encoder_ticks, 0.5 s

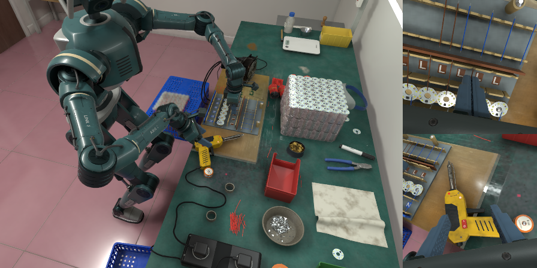R joints 78 58 -99 130 40 -55 59, 438 -138 101, 55 31 -78, 48 -87 -1, 62. L joints 82 24 -99 80 81 -74 54, 527 101 41, 8 0 -100, -7 -100 0, 1. Torso joints 340. Base. Camera 550 -822 868, -12 67 -73, 98 19 1
2939,2707,923,3532,2500,1422,2719,62,2985,2321,919,2963,2973,1202,2667,1,340,0,0,2048

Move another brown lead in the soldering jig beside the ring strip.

2939,2706,922,3530,2501,1423,2719,62,2969,2311,917,2938,2966,1215,2656,4,340,0,0,2048
